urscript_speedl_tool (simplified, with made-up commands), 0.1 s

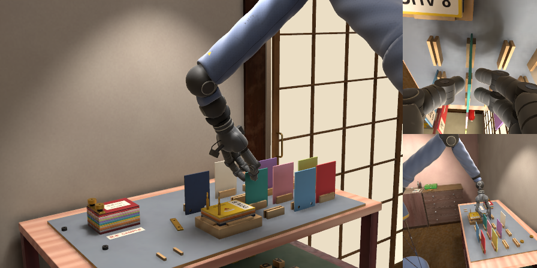R 137 420 1456, 41 87 28, -56 0 83, 13, tips 0 -19 176, 15 16 178, -15 17 178. Base. Camera 552, 0 20 98, 100 2 0

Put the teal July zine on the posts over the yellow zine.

speedl(in_tool([0.000, 0.000, 0.000, 0.00, 0.00, 0.00]), a=5)
rq_move(245)
set_thumb([0.000, 0.027, 0.000])
set_index([0.000, -0.040, 0.001])
set_middle([0.000, -0.024, 0.001])
set_base([0.000, 0.000, 0.00])
